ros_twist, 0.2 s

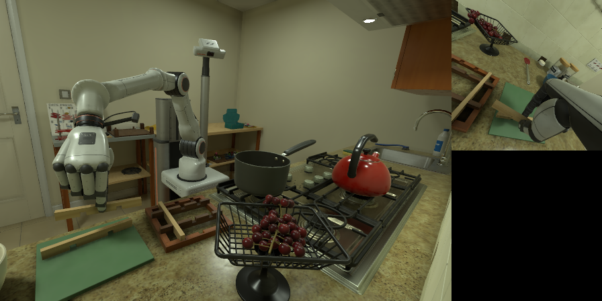R 457 -524 1007, 0 0 -100, 95 -31 0, 0, tips 21 53 176, 23 80 178, 9 64 89, -14 61 80, -31 59 72. Base. Camera 1022 -616 1296, -72 64 -26, 65 75 6

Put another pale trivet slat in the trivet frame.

twist: {linear: {x: 0.038, y: 0.101, z: -0.001}, angular: {x: -0.02, y: 0.01, z: -0.73}}
gripper: {position: 0.000}
thumb: {thumb_x: 0.000, thumb_y: 0.000, thumb_z: 0.000}
index: {index_x: 0.000, index_y: 0.000, index_z: 0.000}
middle: {middle_x: 0.000, middle_y: 0.000, middle_z: 0.000}
ring: {ring_x: 0.000, ring_y: 0.000, ring_z: 0.000}
little: {little_x: 0.000, little_y: 0.000, little_z: 0.000}
cmd_vel: {linear: {x: 0.000, y: 0.000}, angular: {z: 0.00}}
